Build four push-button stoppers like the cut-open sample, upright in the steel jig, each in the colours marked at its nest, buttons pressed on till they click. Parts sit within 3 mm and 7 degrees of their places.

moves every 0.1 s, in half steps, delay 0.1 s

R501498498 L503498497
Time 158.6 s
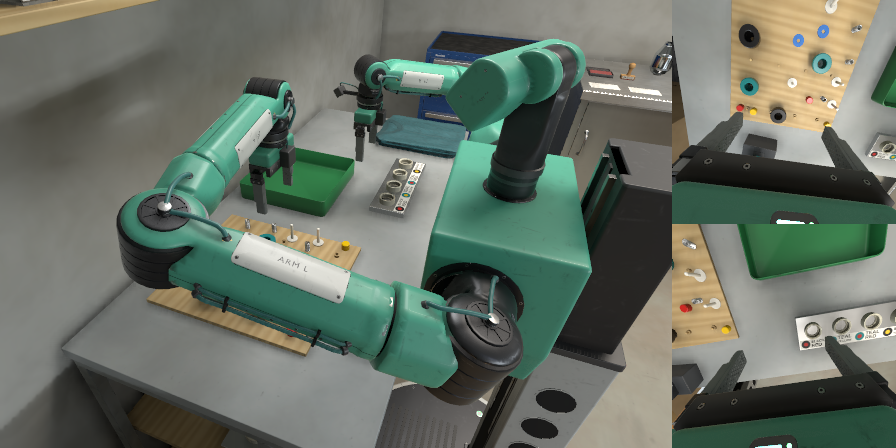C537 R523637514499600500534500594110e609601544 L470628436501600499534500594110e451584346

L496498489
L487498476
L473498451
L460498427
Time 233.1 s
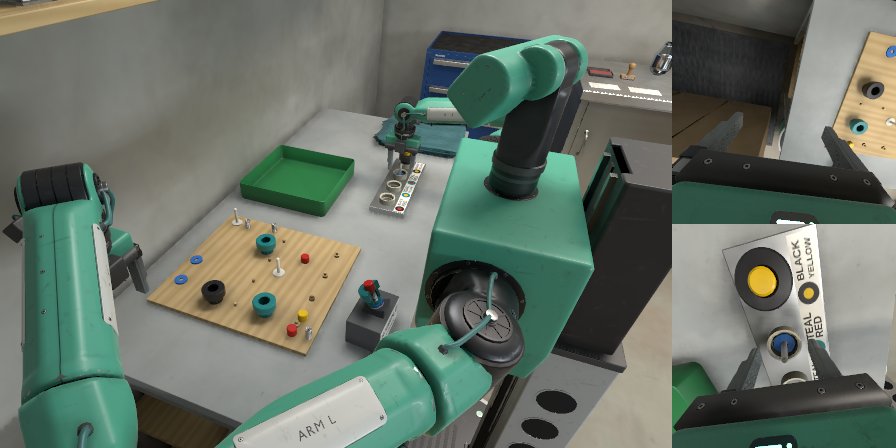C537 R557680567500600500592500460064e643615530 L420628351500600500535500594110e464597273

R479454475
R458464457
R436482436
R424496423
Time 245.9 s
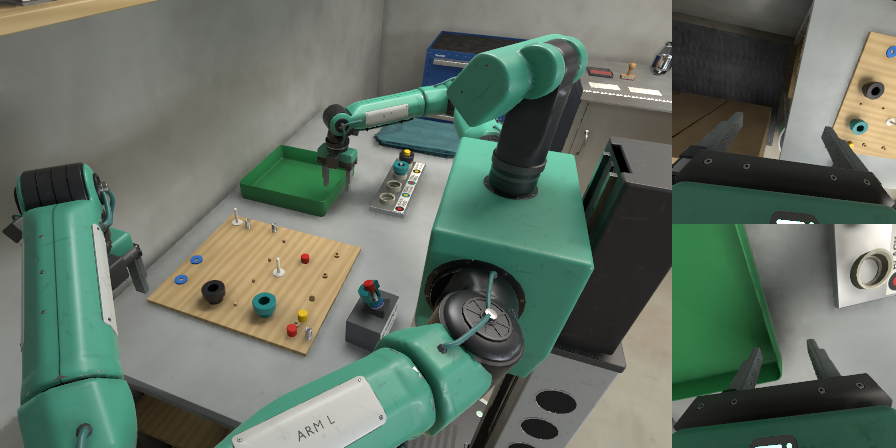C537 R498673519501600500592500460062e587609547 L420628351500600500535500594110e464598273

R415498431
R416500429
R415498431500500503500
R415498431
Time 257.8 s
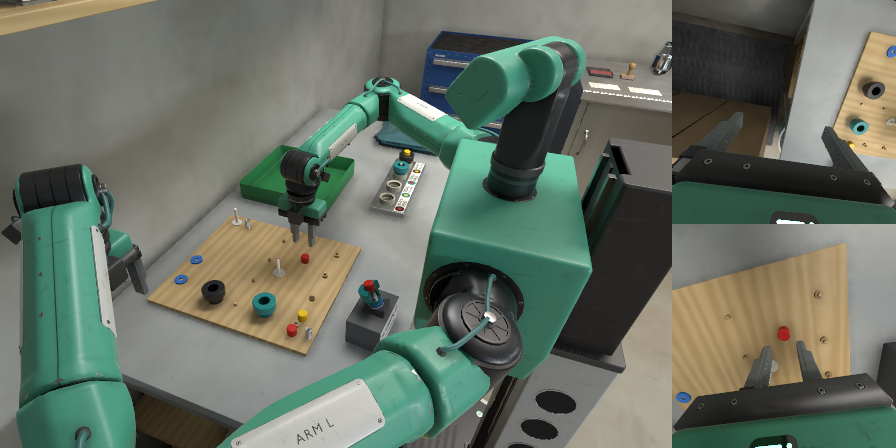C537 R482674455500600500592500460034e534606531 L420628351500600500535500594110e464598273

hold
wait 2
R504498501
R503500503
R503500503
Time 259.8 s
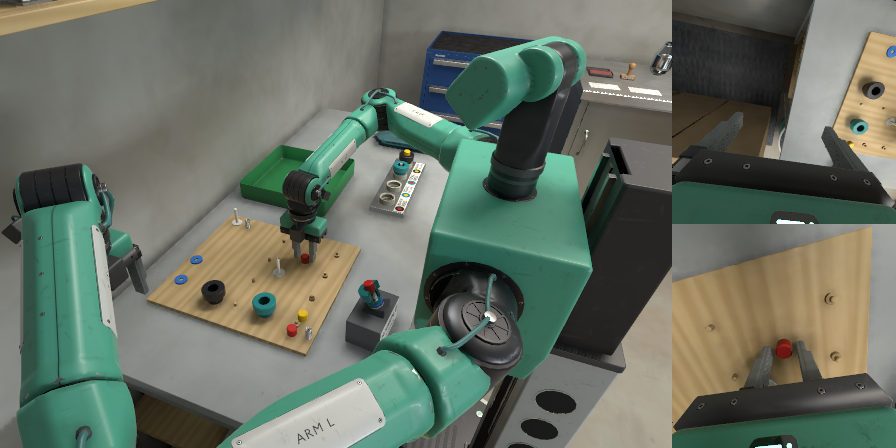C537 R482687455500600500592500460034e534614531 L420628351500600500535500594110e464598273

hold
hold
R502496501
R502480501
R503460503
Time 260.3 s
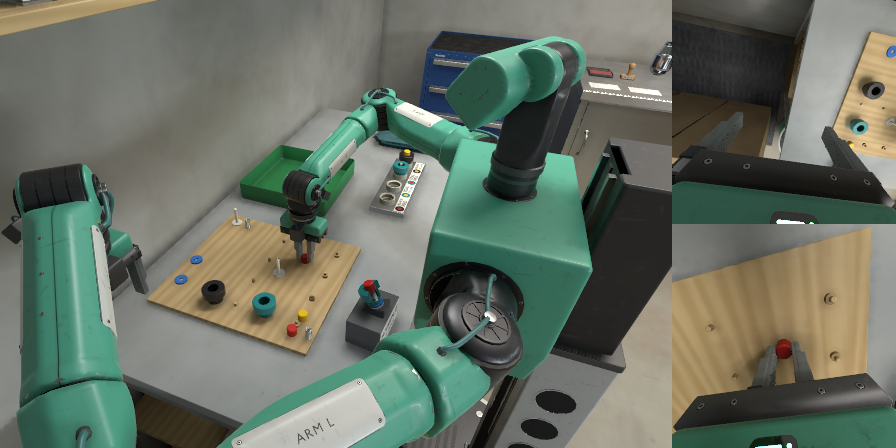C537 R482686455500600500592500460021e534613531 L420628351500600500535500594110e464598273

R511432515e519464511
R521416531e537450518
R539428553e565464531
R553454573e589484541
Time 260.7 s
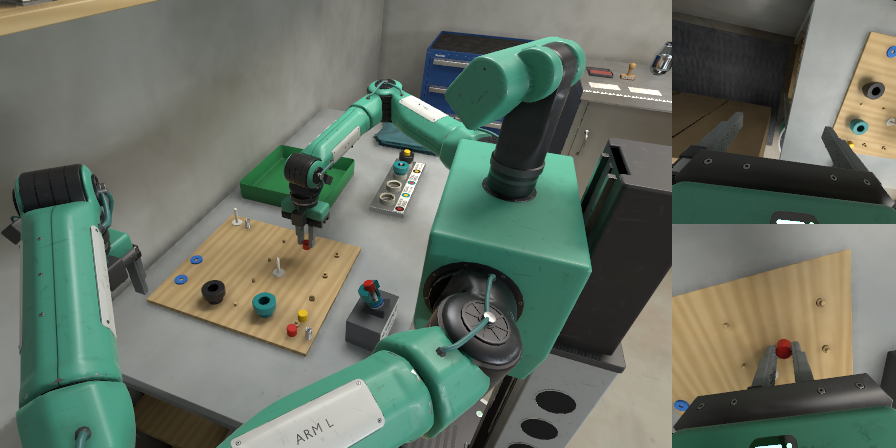C537 R485673459500600500592500460021e542605535 L420628351500600500535500594110e464599273

R562478588
R563490592
R565500591
R565500591
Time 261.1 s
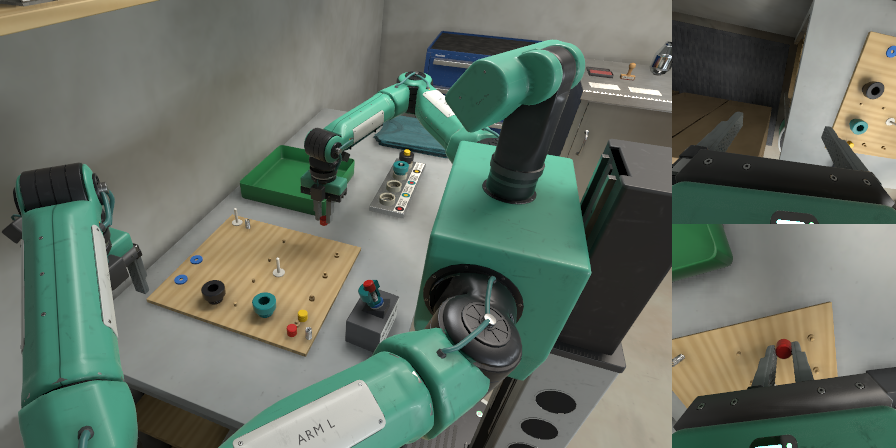C537 R498669478500600499592500460021e567606544 L420628351500600500535500594110e464598273

R563500590
R563498590e616510508
R563498590e612510500
R562498591e612514495
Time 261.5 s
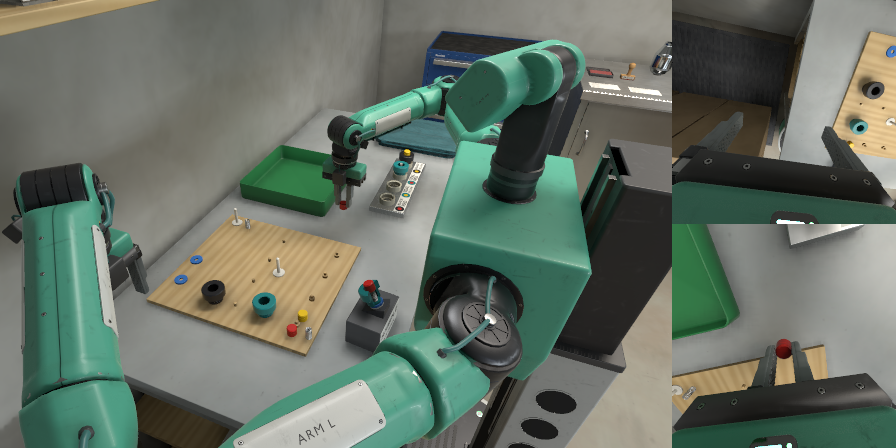C537 R510669497500600500592500460021e593609547 L420628351500600500535500594110e464598273

R563498592
R563498592
R563500590
R562500588
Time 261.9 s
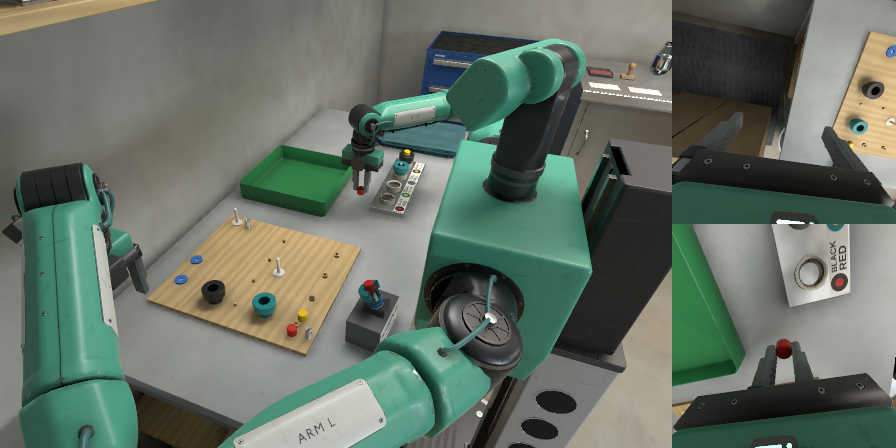C537 R525669519500600500592500460021e616613543 L420628351500600500535500594110e464598273

R563498590
R563498590
R563498590e564516470
R563498590e554520473
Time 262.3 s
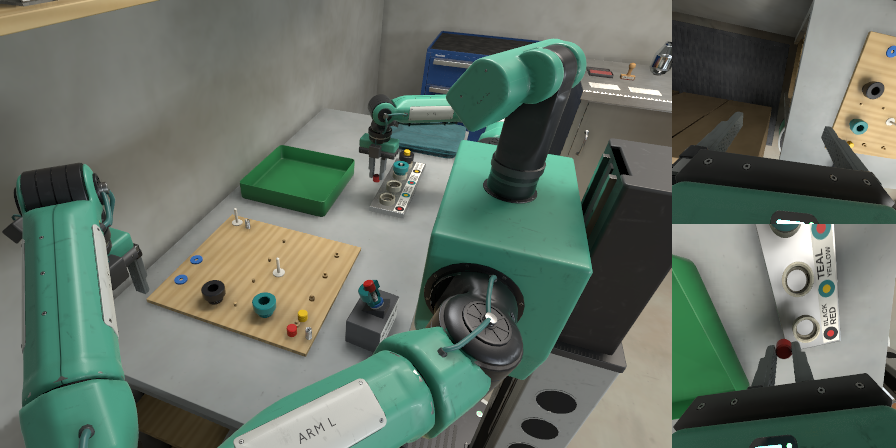C537 R537669536500600500592500460021e632616537 L420628351500600500535500594110e464598273

R563498590
R562498588
R561498586
R555498580
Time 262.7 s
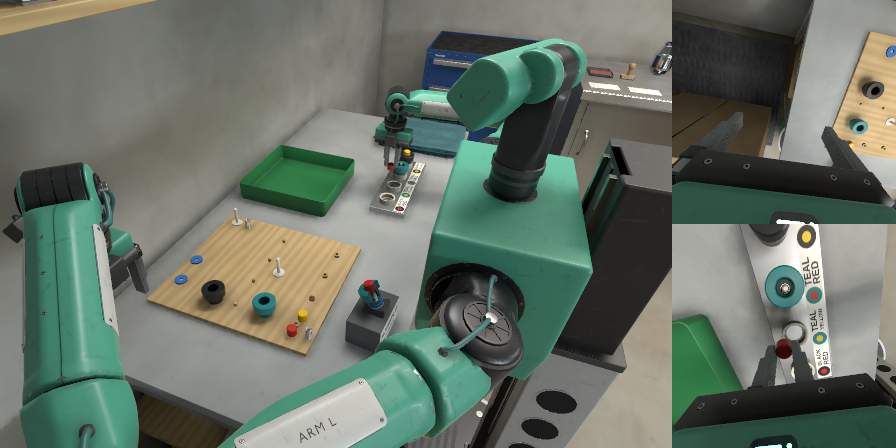C537 R550669556500600500592500460021e641618531 L420628351500600500535500594110e464598273

R542498559e512506492
R526498538e507510495
R513498516e500502500
R505498504e500500500
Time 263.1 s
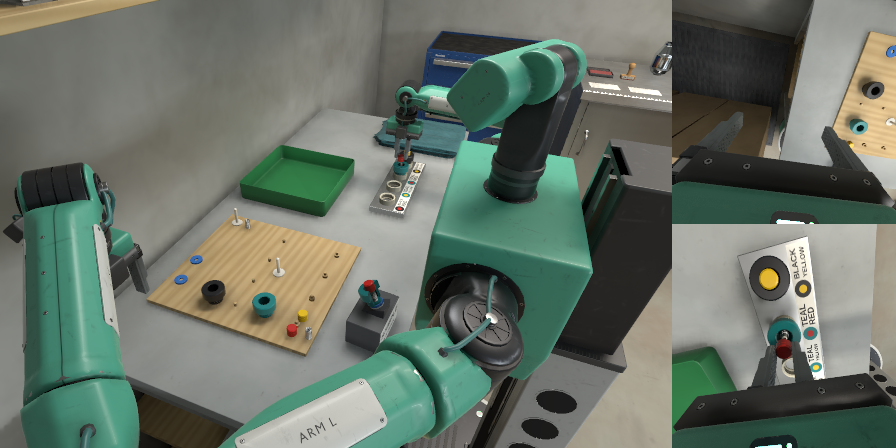C537 R557669567500600500592500460021e643619530 L420628351500600500535500594110e463598273

Re499498502
hold
hold
R501506496
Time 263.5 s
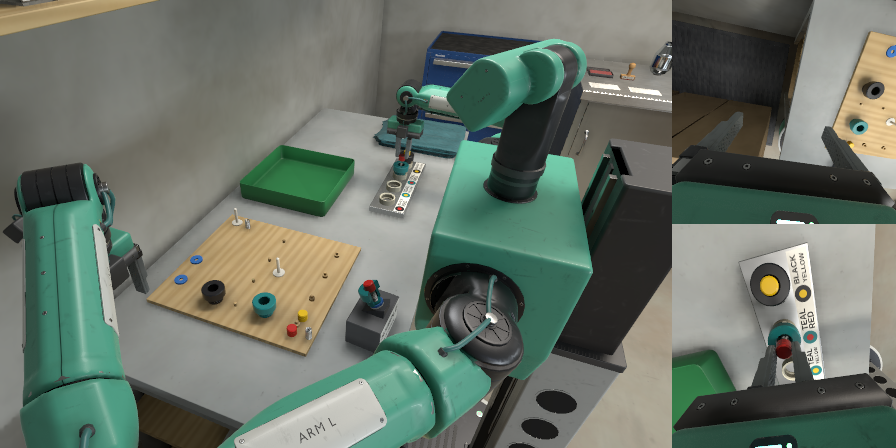C537 R558669567500600500592500460021e643619530 L420628351500600500535500594110e463598273

R501516496
R501520496
R503518497
R501518498
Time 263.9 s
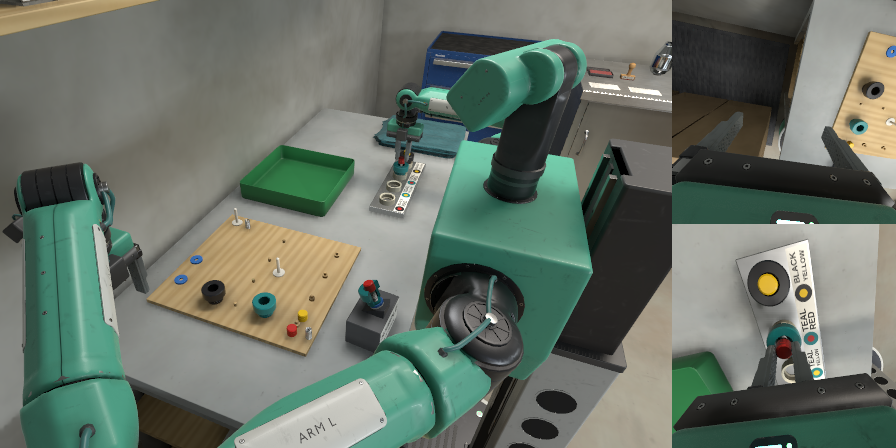C537 R557673567500600500592500460021e643619530 L420628351500600500535500594110e464598273

R501518498
R501516498
R503518497
hold
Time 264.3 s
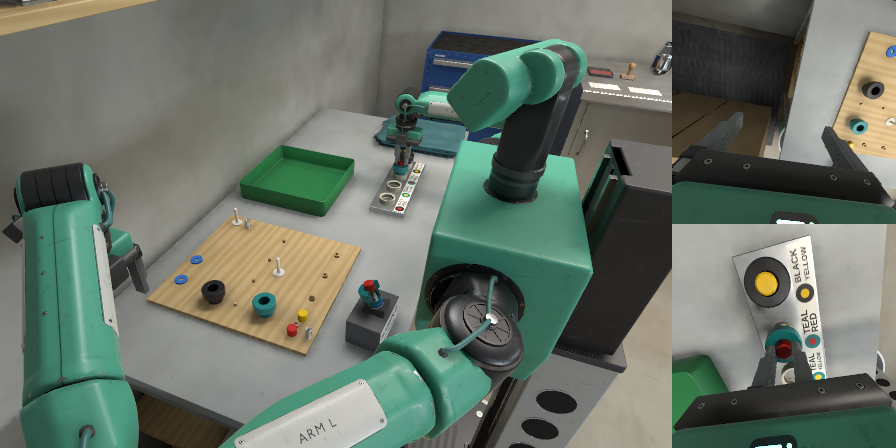C537 R557675567500600501592500460021e643618530 L420628351500600500535500594110e463598273

hold
R503508500
R503500500
R503498500
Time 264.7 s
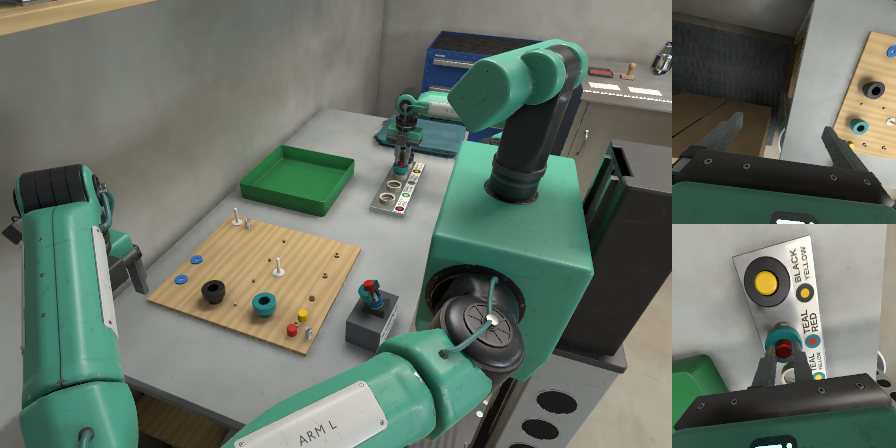C537 R557675567500600501592500460021e643618530 L420628351500600500535500594110e463599273

hold
hold
hold
R501500498500500500520
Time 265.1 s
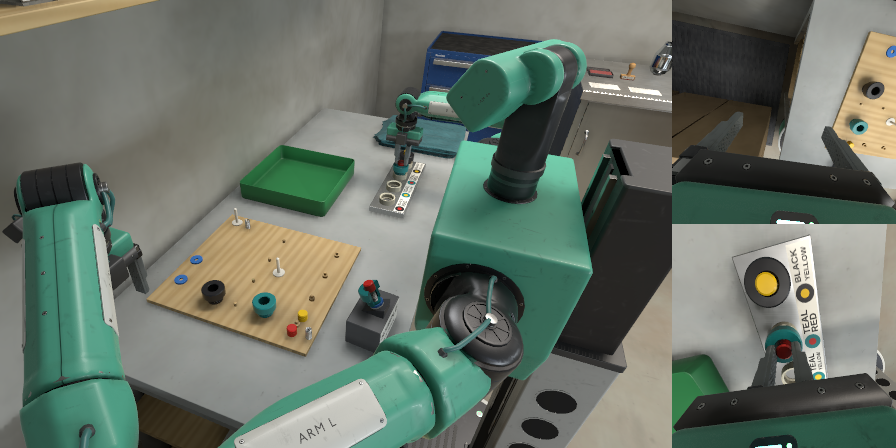C537 R557675567500600500592500460021e643618530 L420628351500600500535500594110e463598273

hold
hold
hold
R501494498
R501482498e496508502
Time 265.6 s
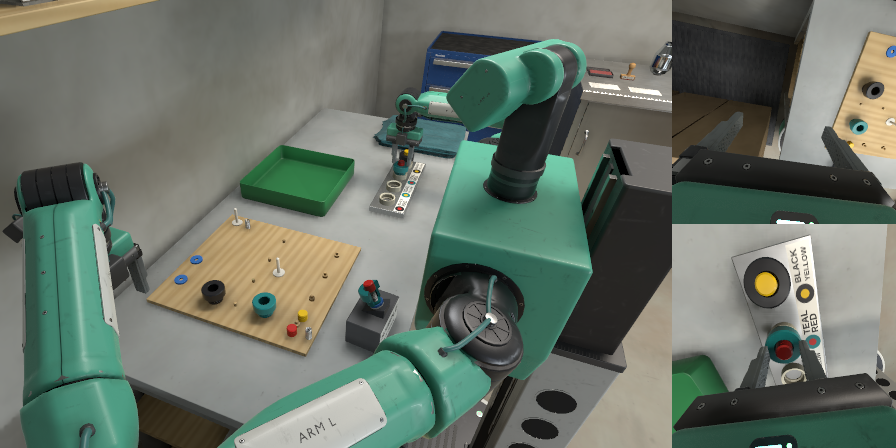C537 R558675567500600500592500460041e643618530 L420628351500600500535500594110e463598273

R500472497
R500476497
R500488494
R484494484
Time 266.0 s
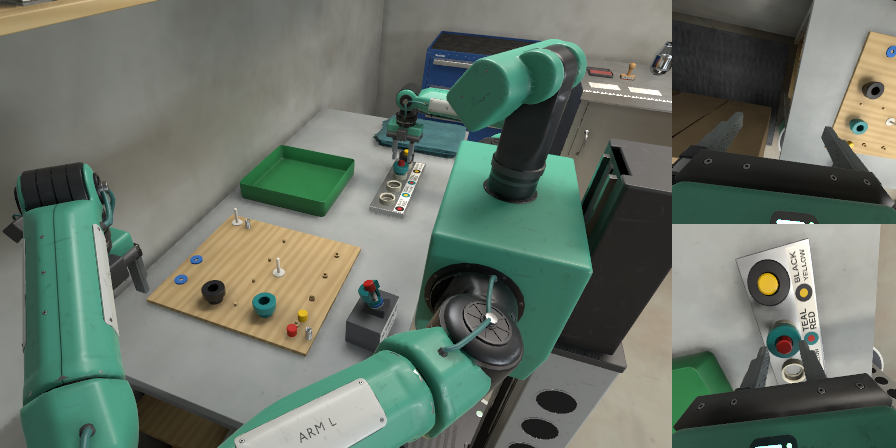C537 R557671567500600500592500460041e643619530 L420628351500600500535500594110e464598273

R465498468
R442498448
R425498434
R417498425
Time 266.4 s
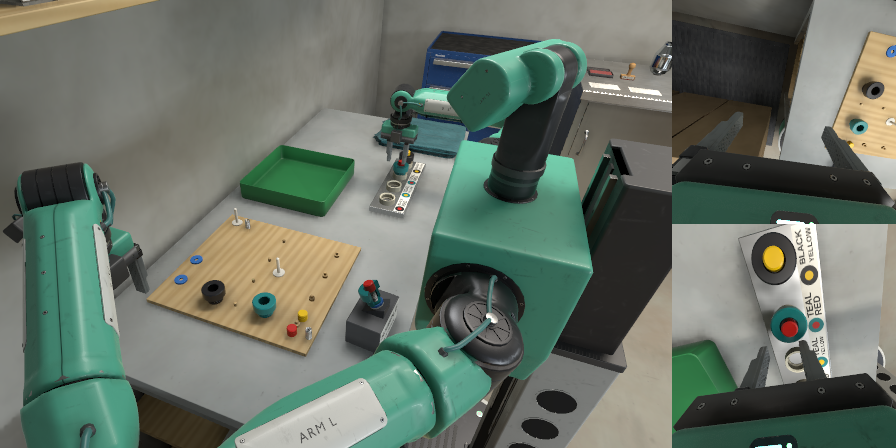C537 R548671559500600500592500460041e637617534 L420628351500600500535500594110e464598273

R415498424
R415500424
R415500424
R414498425
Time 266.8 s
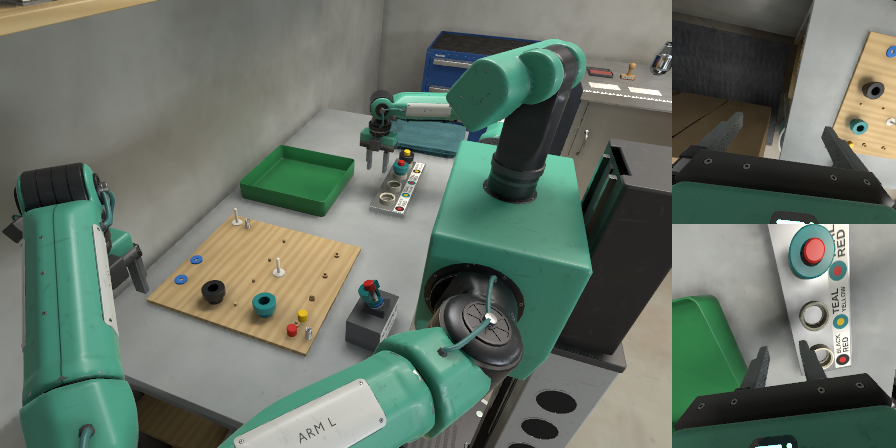C537 R528671541500600500592500460041e621614541 L420628351500600500535500594110e463598273

R414498425
R414500425e397482523 Le499502502
R415500424e394480518
R416498426502500501500e389478511
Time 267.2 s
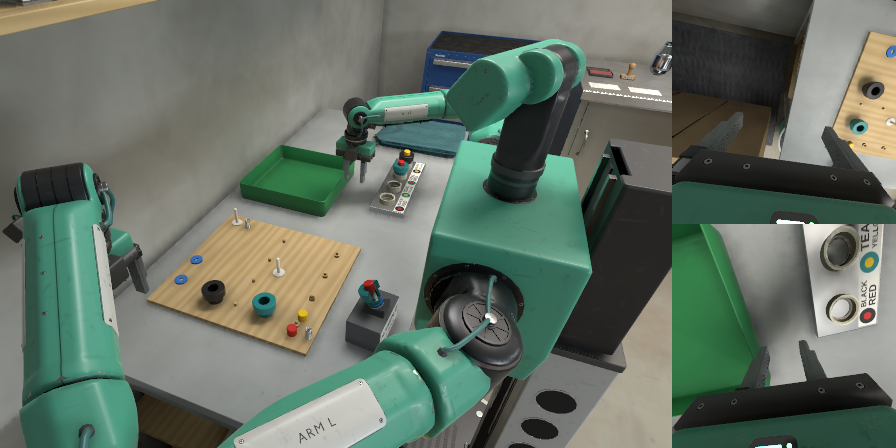C537 R512672528500600500592500460041e600611546 L420628351500600500535500594110e463599273

R417500425
R416500426
R415500424
R414500425
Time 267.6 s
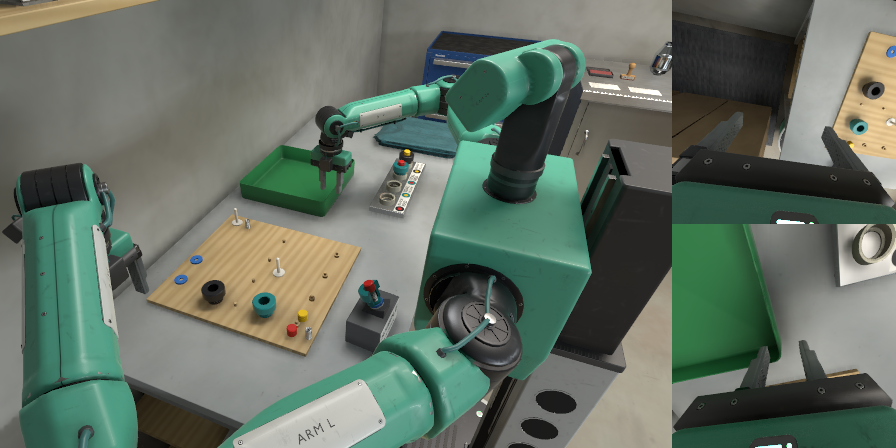C537 R493672512500600501592500460041e577608546 L420628351500600500535500594110e464599273

R414502425
R414500425e388490471
R417500425
R416500426
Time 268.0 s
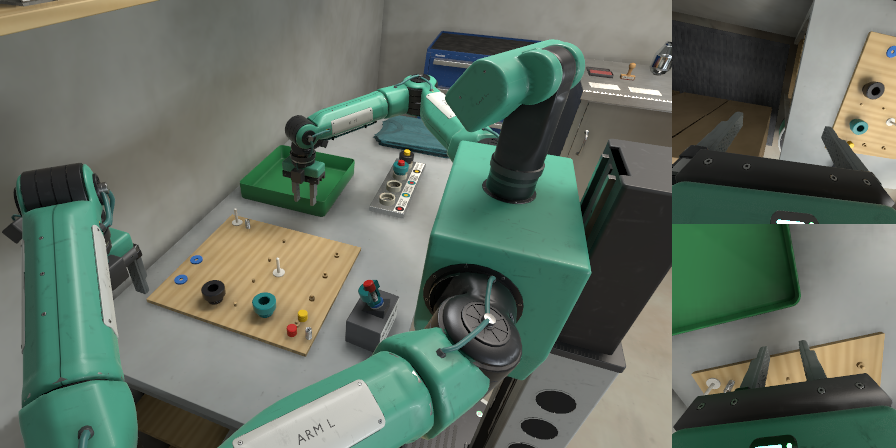C537 R475672496501600500592500460041e553606540 L420628351500600500535500594110e464599273

R414500425
R414500425
R417500425
R417500428e408498436
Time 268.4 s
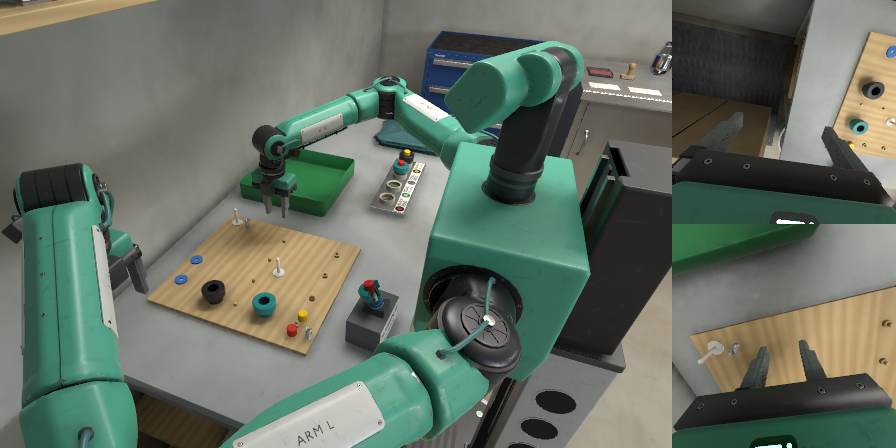C537 R457673480501600500592499460041e532607529 L420628351500600500535500594110e464599273

R416500426
R416500426
R416502426
R416500426
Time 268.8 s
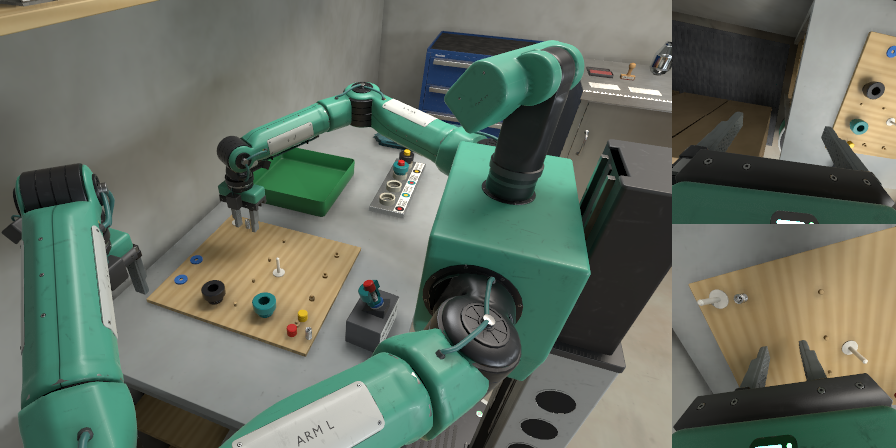C537 R439673464501600500592499460041e514607514 L420628351500600500535500594110e464599273

R416498426
R416498426
R414500428
R417500430
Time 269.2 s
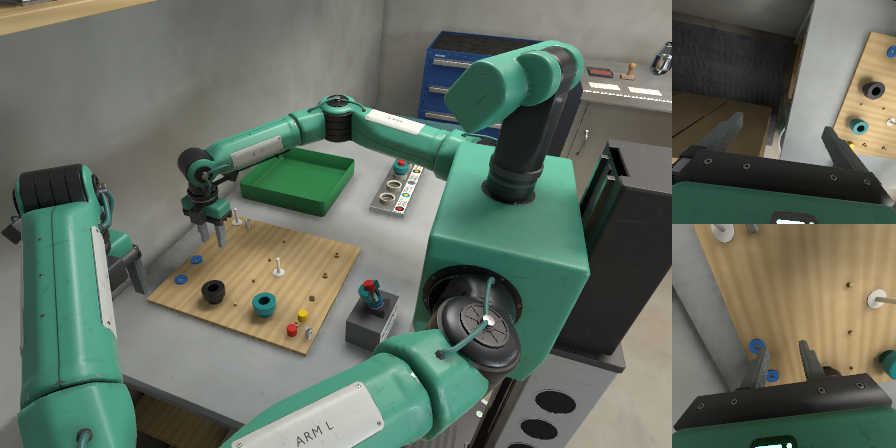C537 R420673448501600500592499460041e499610492 L420628351500600500535500594110e464599273

R425498437
R445496454
R466498472
R485498490
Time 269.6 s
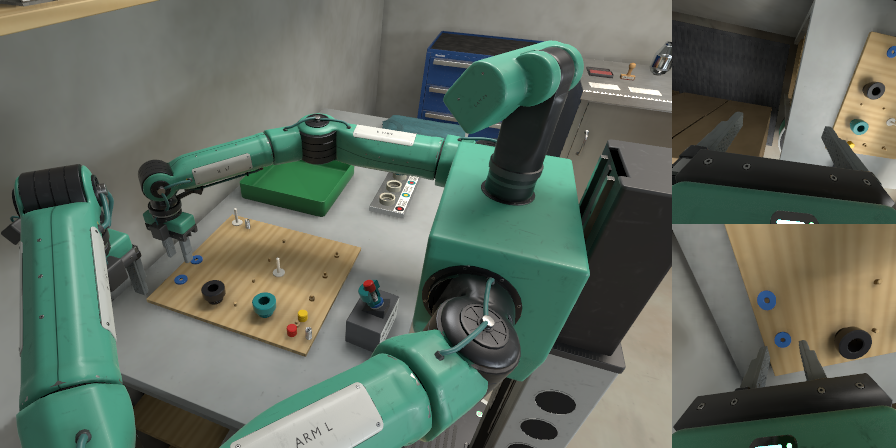C537 R406673436501600500592499460041e491612472 L420628350500600500535500594110e464599273

hold
hold
hold
hold
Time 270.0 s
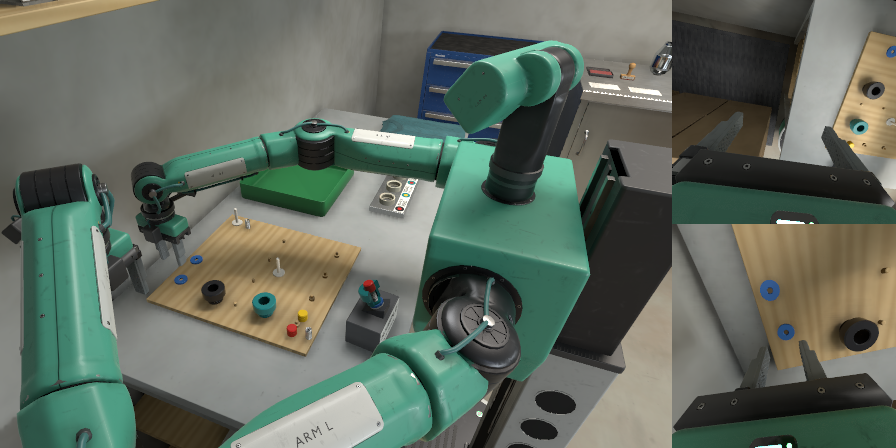C537 R404674435500600500592500460041e491612471 L420628351500600500535500594110e464599273

hold
R507524501
R510552498
R508568499
R506564500
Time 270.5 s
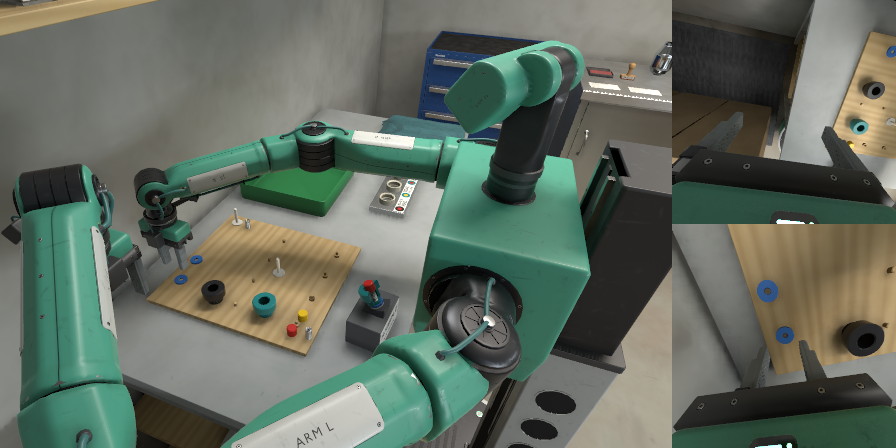C537 R405681434500600500592500460041e491617471 L420628351500600500535500594110e464599273

R504546501
R504528501
hold
R503502500
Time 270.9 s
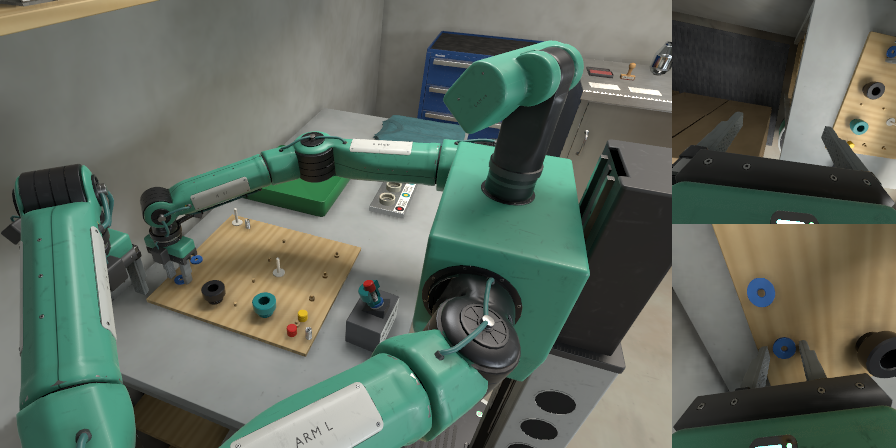C537 R405690435500600500592500460041e491621471 L420628351500600500535500594110e464599273

hold
hold
R503498503500500500486
hold
hold
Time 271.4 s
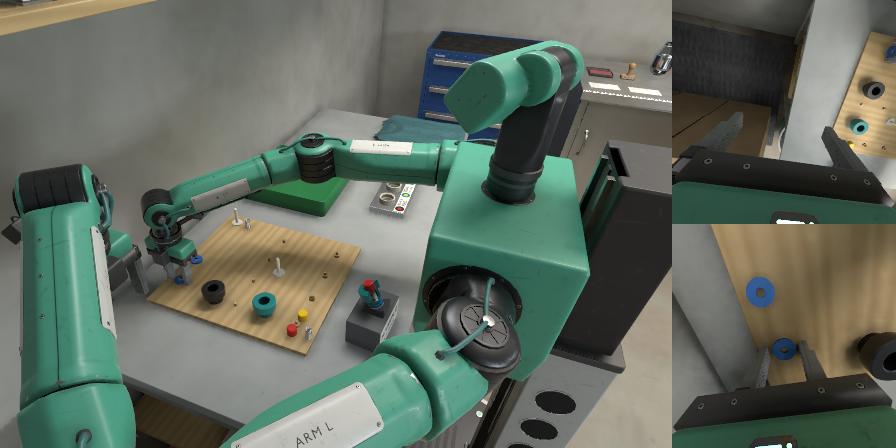C537 R405690435501600500592500460031e491621471 L420628351500600500535500594110e464599273

R503498500
R503496500
R503480500502500501496
R506462502
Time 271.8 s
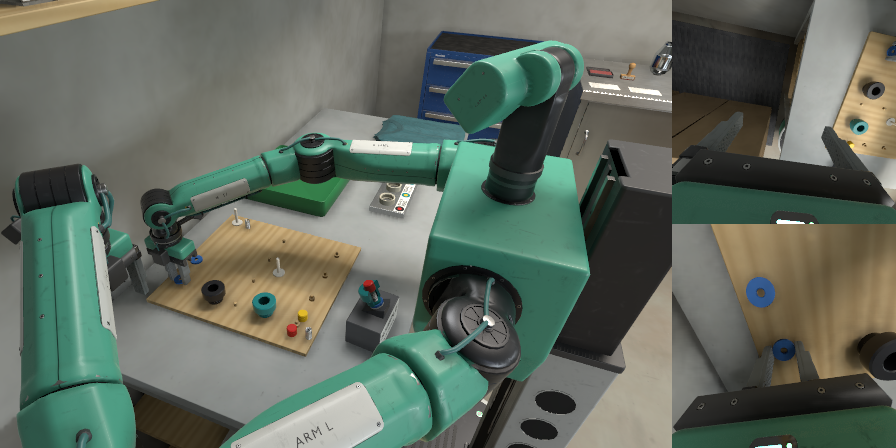C537 R405689434500600501592500460029e491620471 L420628351500600500535500594110e464599273

R517438504
R535426506
R562440510
R586464512498500499500
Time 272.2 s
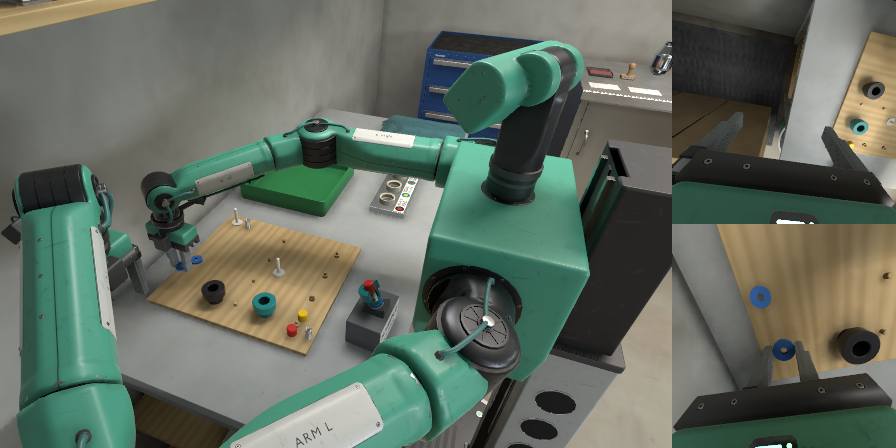C537 R412676435499600501592501460029e494612481 L420628351500600500535500594110e464599273

R601486514e540476589
R605496515
R608500515
R608502515
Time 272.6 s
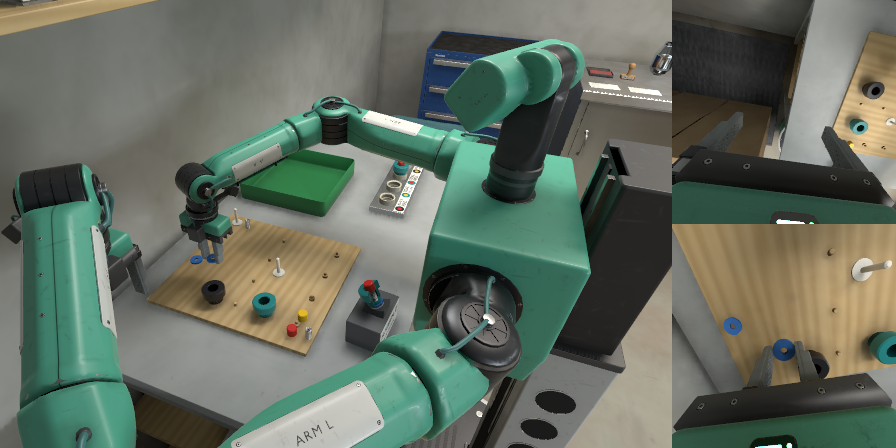C537 R433675438499600501592501460029e503607500 L420628351500600500535500594110e464598273

R608500515
R605500515
R603500514498500499500
R596500513
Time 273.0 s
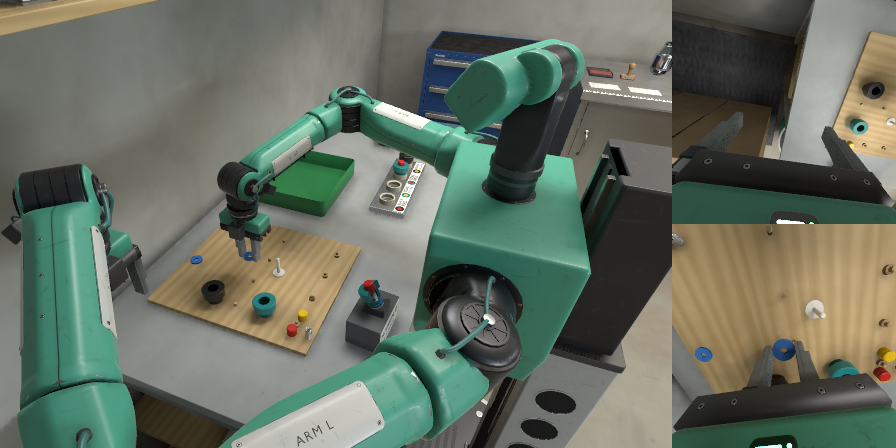C537 R455675441499600500592501460029e513606513 L420628351500600500535500594110e464599273

R575500511
R549502507
R524502502
R509500502
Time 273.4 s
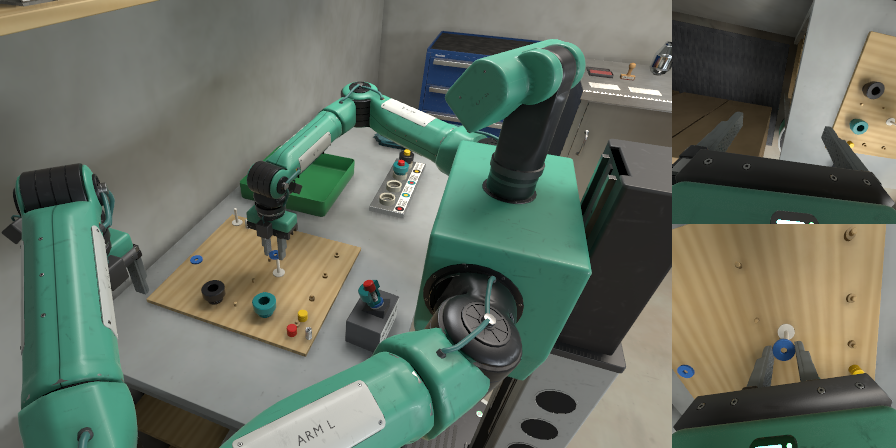C537 R466675443500600500592500460029e519606519 L420628351500600500535500594110e464599273

hold
hold
R503502500
R506506500
R506508500
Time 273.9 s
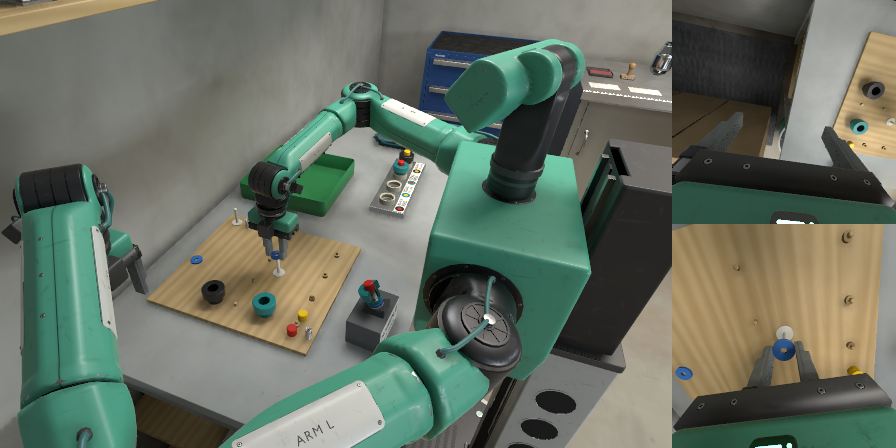C537 R466676443500600500592500460029e519606519 L420628351500600500535500594110e464599273

R503508500
R502506501
R502506501
R502506501
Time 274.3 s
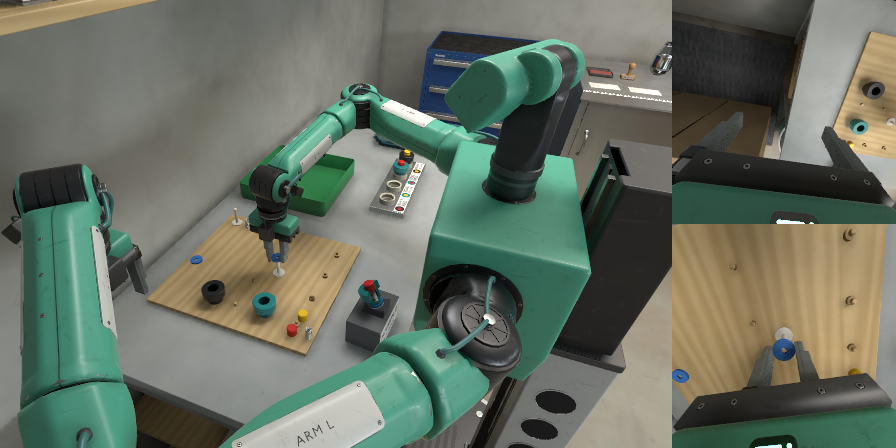C537 R466678443500600500592500460029e518607519 L420628351500600500535500594110e464599273

R503506500
hold
hold
hold
R502516501
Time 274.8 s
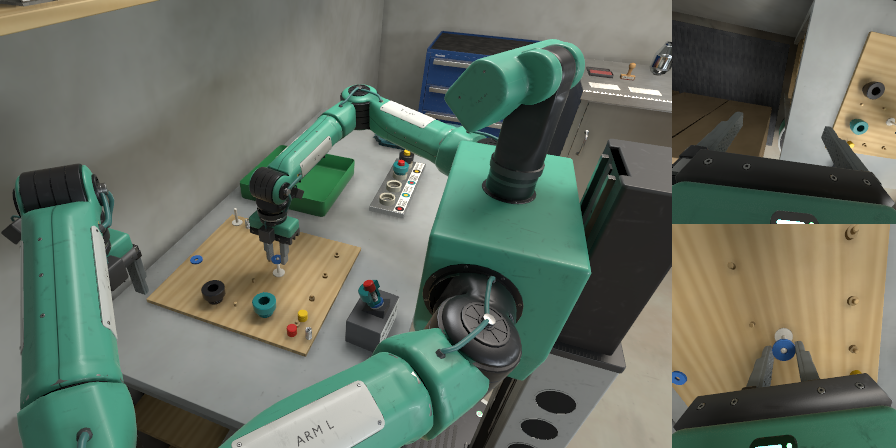C537 R466679443500600500592500460030e518608519 L420628351500600500535500594110e464599273

R502532501
R504542501e494518495
R503538500
R502530501
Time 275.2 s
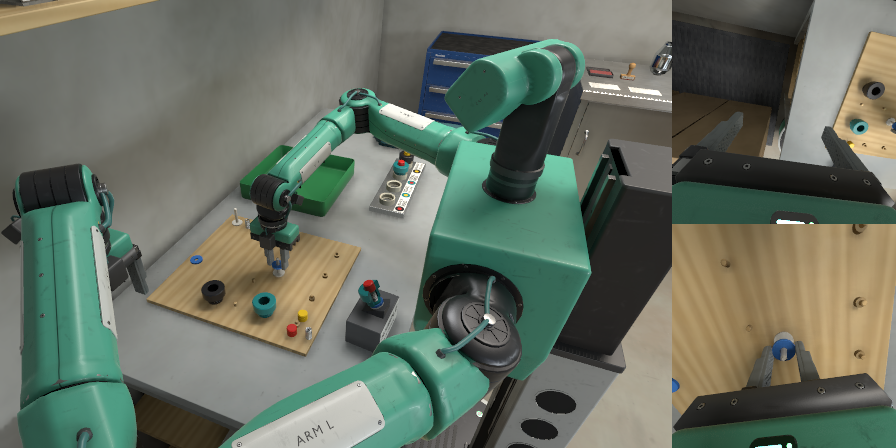C537 R466685443500600500592500460030e517611518 L420628351500600500535500594110e464598273

R502518501
R503506503
hold
hold
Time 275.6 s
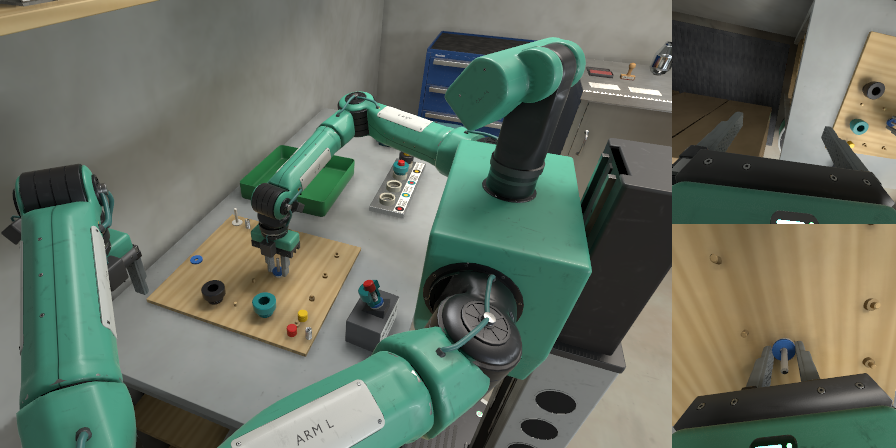C537 R466689443500600500592500460031e517612518 L420628351500600500535500594110e464598273

R502498501
R502498501500500500510
R502498501500500500508
hold
hold
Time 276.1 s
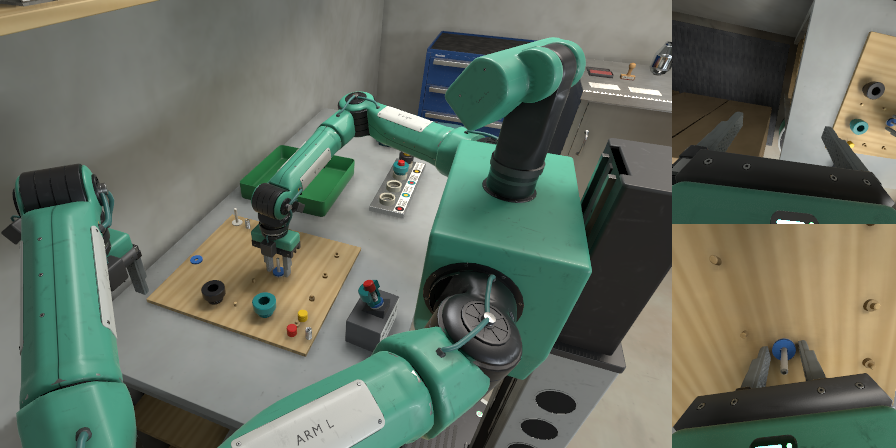C537 R466689443500600500592500460039e517612518 L420628351500600500535500594110e464598273

R503496500
R503484500
R502472501
R502476501
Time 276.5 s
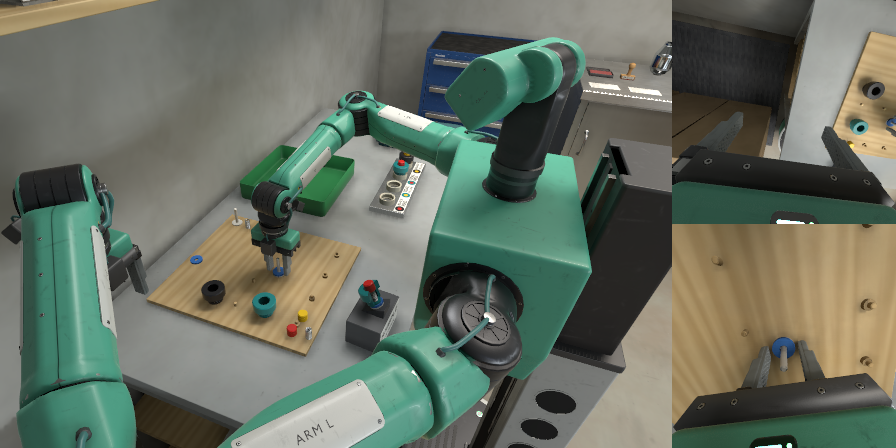C537 R466686443500600500592500460039e518611518 L420628351500600500535500594110e464598273

hold
hold
hold
R503498500500500500461
hold
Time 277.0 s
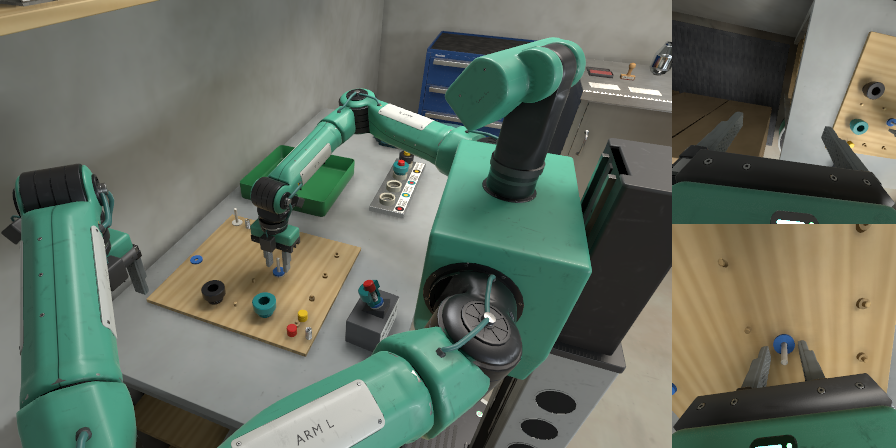C537 R466685443500600500592500460037e518610518 L420628351500600500535500594110e464598273

hold
R502498501
hold
hold
R502488501
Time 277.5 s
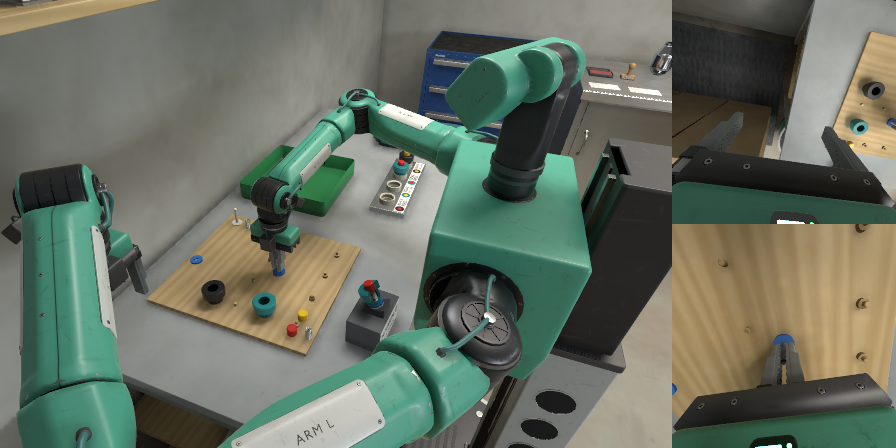C537 R466685443500600500592500460006e518610518 L420628351500600500535500594110e464598273

R502468501
R509442511
R522422526
R543430549
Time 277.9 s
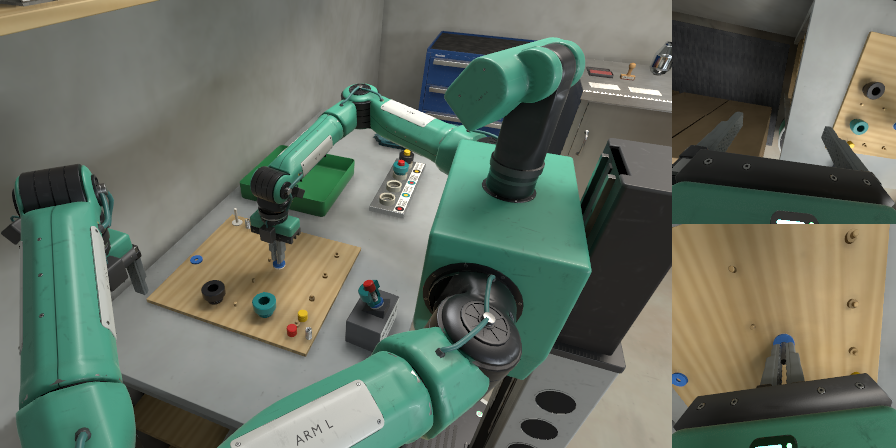C537 R469672446499600500592501460006e521605521 L420628351500600500535500594110e464598273

R562460573
R573486587e594494566
R576496593e602498562
R576498593e609502557
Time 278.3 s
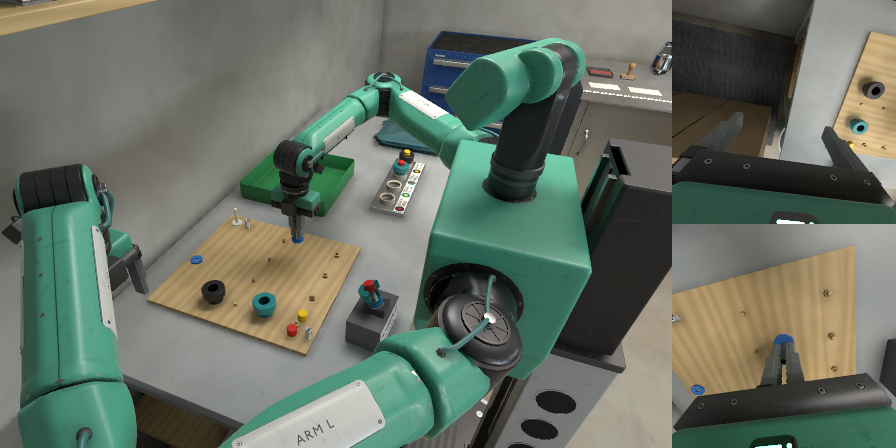C537 R482669462499600500592501460006e540602534 L420628351500600500535500594110e464598273

R576498590
R577500591
R576498590
R576498590
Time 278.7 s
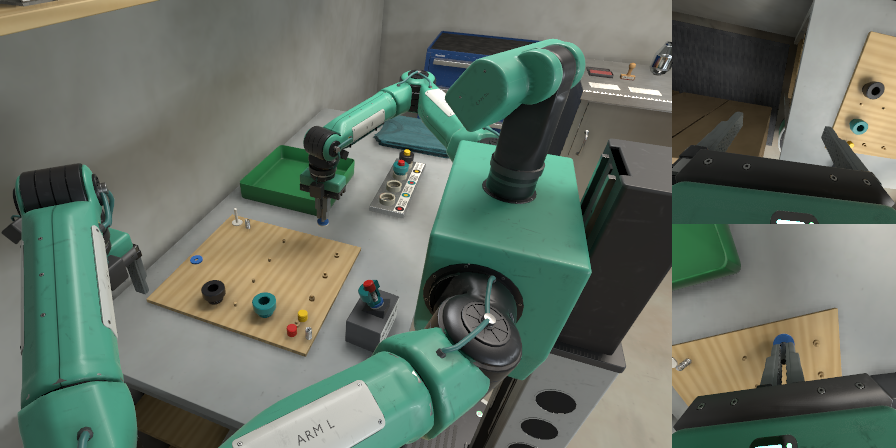C537 R497669482499600500592501460006e566605544 L420628351500600500535500594110e464598273

R576498590
R576500590
R576500590
R575498591
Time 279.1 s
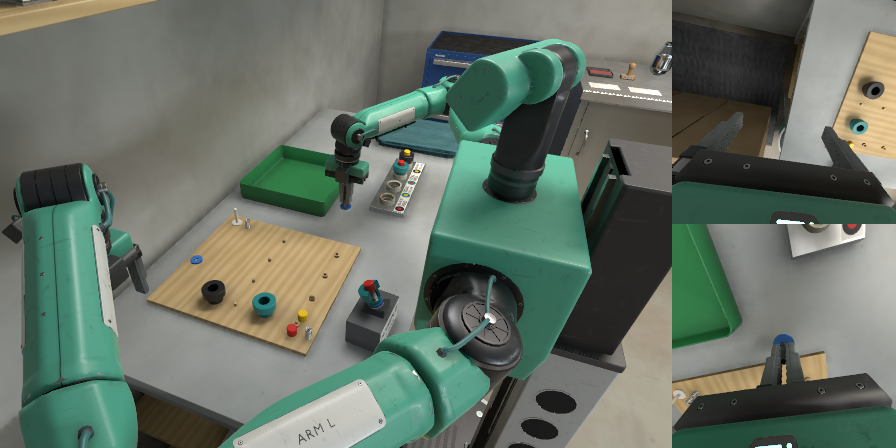C537 R513669501499600500592501460006e595610547 L420628351500600500535500594110e464599273

R576498590
R576498590
R576500590498500499500
R576498590
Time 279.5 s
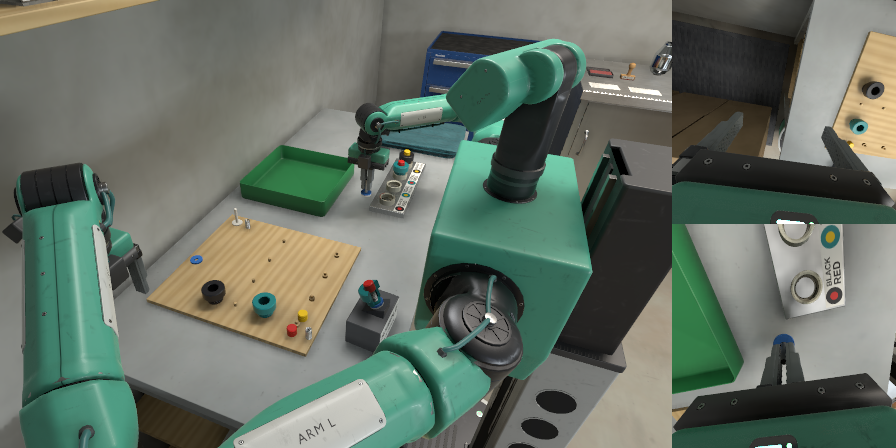C537 R531669523500600499592500461006e620614542 L420628351500600500535500594110e464599273

R574498589e586522463
R573498590e575526464
R571500586e562522466
R562498573e550514472
